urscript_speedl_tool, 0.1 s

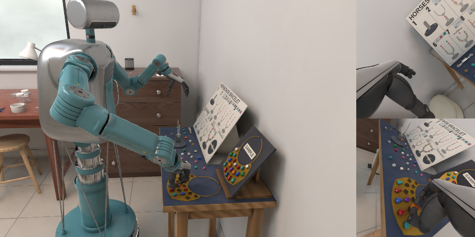R 14 563 775, 0 100 1, 67 0 75, 2, tips 18 33 107, 18 57 109, 7 45 63. L 1 423 1495, 0 100 0, -100 0 -8, 96, tips 15 12 123, 21 -106 124, 4 -106 125. Base. Camera 581, 1 36 93, 100 -2 0

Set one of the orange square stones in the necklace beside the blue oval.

speedl(in_tool([-0.004, 0.000, 0.008, 0.00, 0.00, 0.00]), a=5) # right
rq_move(255) # right
set_thumb([0.000, 0.000, 0.000]) # right
set_index([0.000, 0.000, 0.000]) # right
set_middle([0.000, 0.000, 0.000]) # right
speedl(in_tool([0.000, 0.000, 0.000, 0.00, 0.00, 0.00]), a=5) # left
rq_move(0) # left
set_thumb([0.000, 0.000, 0.000]) # left
set_index([0.000, 0.000, 0.000]) # left
set_middle([0.000, 0.000, 0.000]) # left
set_base([0.000, 0.000, 0.00])
